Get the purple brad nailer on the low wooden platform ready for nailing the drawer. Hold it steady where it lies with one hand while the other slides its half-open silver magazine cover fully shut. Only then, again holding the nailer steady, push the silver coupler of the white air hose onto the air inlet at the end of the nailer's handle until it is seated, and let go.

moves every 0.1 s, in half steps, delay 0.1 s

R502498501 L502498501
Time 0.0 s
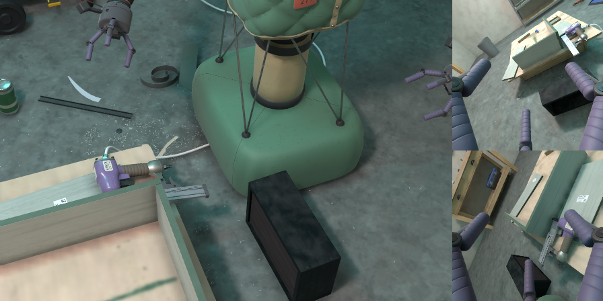C549 R426792581490529405409535521102e417689627 L614778537408516464465507593102e663689595

R502502501 L502502501
R502516501e500520500 L500516503e500520500
R499534502e500538500 L499534502e500540500
R499552502e500556500 L499552502e498558499
R499558502e500562500 L500558500e498562499
R502554501e500558500 L502554501e500558500
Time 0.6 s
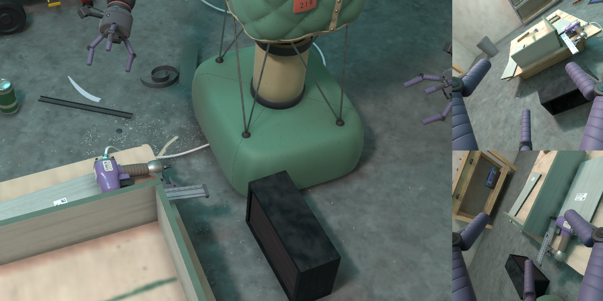C549 R426798581490529405409535521102e417696627 L614785537408516464465507593102e663697595

R502542501e500546500 L502544501e502548501
R502524501
hold
R499500502
hold
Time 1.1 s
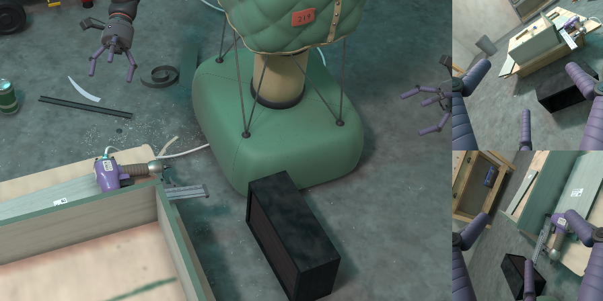C549 R426805581490529405409535521102e417702627 L614792537408516464465507593102e663702595

L499500502
hold
hold
R503506497504498501500 L486506504498500496487
R509518492510498503497 L468518507496502492466
R516536485520494504500 L437536509496504483500
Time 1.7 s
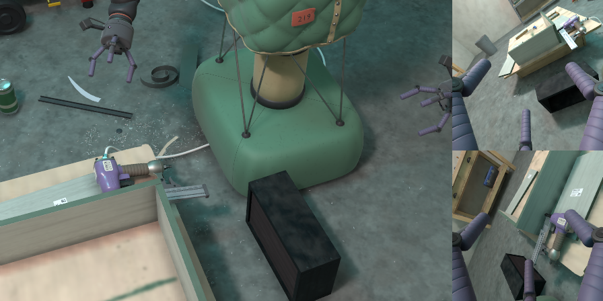C549 R426806580490530405408534521102e417702626 L613793537408517464465508593102e663703594

R522554477529494506494 L413552513494506476460
R525566471538492508500 L393564514493508471460
R529574469542490509500 L381572517494508466460
R529574469543490508500 L377574519493508465460
R530576471543490508495 L377574519493508465460
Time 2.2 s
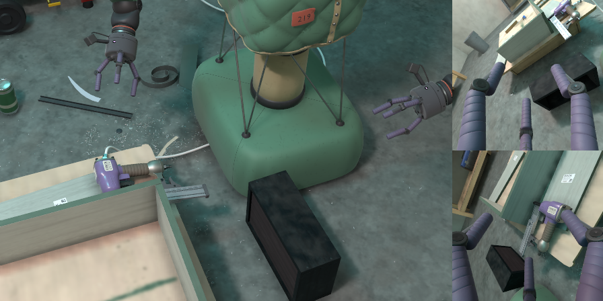C549 R430818575493550414406525522096e418703616 L594805540411532467471518594049e655704587

R530576471545490509500 L377574519491508464468
R530576471545490509500 L377576519491508464470
R530574468545490509500 L377576519491508464500
R532574469543490508495 L377576519493508465500
R529572469543490508500 L377576519493508465500
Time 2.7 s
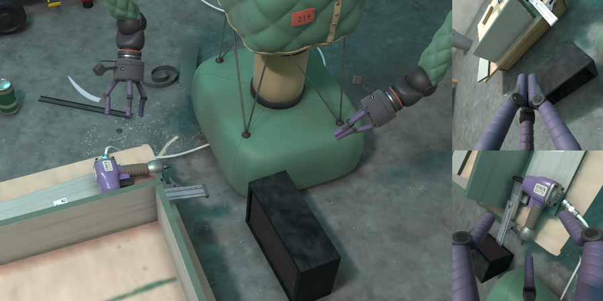C549 R436835568495574433403512521089e421705599 L568821543420551469483530594002e639708576

R527574471542490509500 L377574521493508465500
R527572471540490508500 L378574520491508464500e363530454
R525572471535492509500 L378574520491508464500
R517568470526494506500 L378576520491508464500
R511564472517496504497 L379574518491508464500
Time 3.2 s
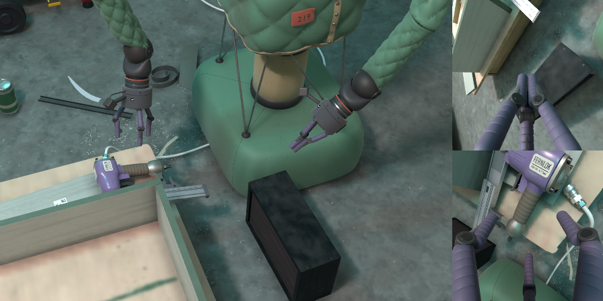C549 R442851562494589455401502516086e429712583 L542837546432568471497537593002e610715568

R503548479509498502497 L379574518493508465500
R500534484 L381570514492506467500
R499516492500500500497 L389566508492506472500
L401558500494504479500
L417546490495502488500
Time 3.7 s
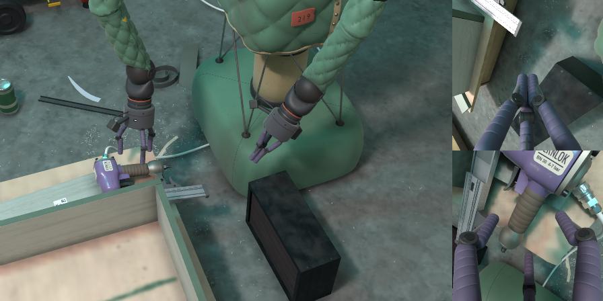C549 R442860558494592460401500515083e432718579 L518853550448580471512540591002e575722571

L431536486
L450524484
L467516490
L482506493
hold
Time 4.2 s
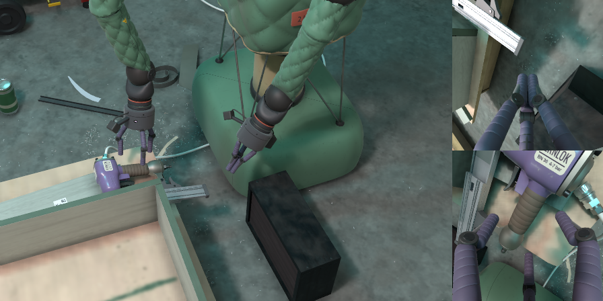C549 R442860558494591460401500515083e432718579 L506860547451582470514541590002e563728575

hold
R500498500
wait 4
R502494501 L502494501
R502492501
hold
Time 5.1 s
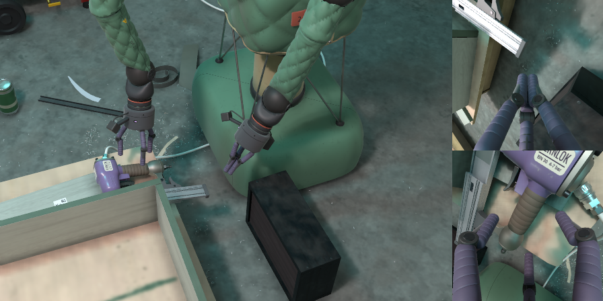C549 R442860558494591460401500515083e432717579 L506860547451582470513542590002e563727575

hold
hold
R500508494
R498520487501500498500
R497532482
